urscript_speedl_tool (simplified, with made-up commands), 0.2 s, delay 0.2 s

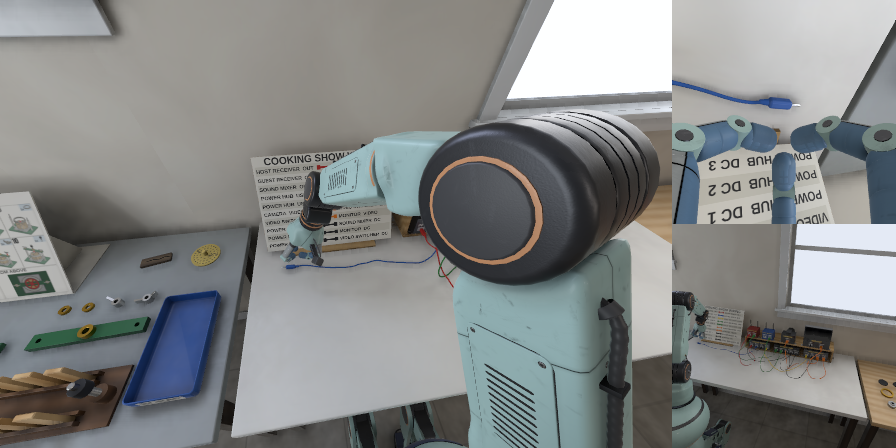R -115 516 391, -37 93 5, -92 -37 12, 13, tips 0 -15 133, 12 7 132, -13 7 132. Base. Head -8 45. Camera 596, 0 71 71, 100 0 0

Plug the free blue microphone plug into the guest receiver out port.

speedl(in_tool([-0.013, -0.032, 0.099, -0.05, 0.14, -0.29]), a=5)
rq_move(231)
set_thumb([0.000, 0.000, 0.000])
set_index([0.000, 0.000, 0.000])
set_middle([0.000, 0.000, 0.000])
set_base([0.000, 0.000, 0.00])
set_head([0.00, 0.00])
